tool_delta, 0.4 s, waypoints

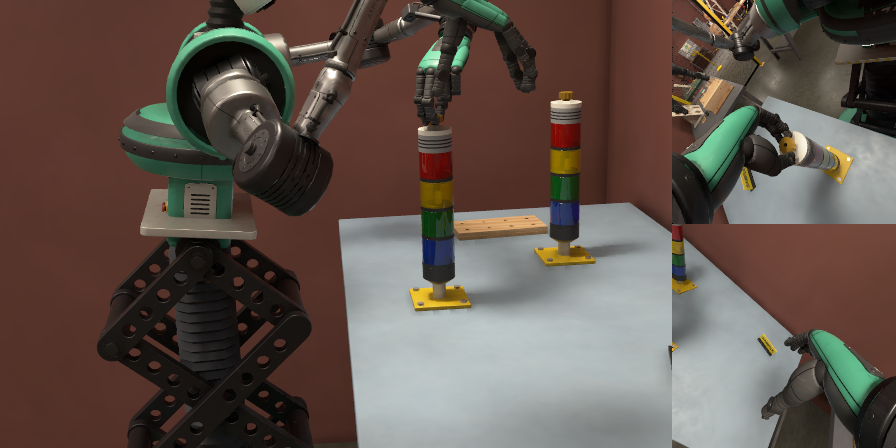R 186 154 1211, 0 100 0, 99 0 14, 96, tips 15 -12 123, 21 106 124, 4 106 125, -13 107 122, -28 104 102. L 158 243 1531, 1 100 0, 52 0 85, 20, tips 15 -31 124, 24 -66 126, 6 -66 125, -10 -42 56, -22 -42 51. Base. Camera 580, -1 27 96, 100 6 0

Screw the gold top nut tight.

R500500500500500500500t500500500i500500500r500500500 L498499499501501583485t499486496i498509498m500506498r500500500l500500500 B500500500
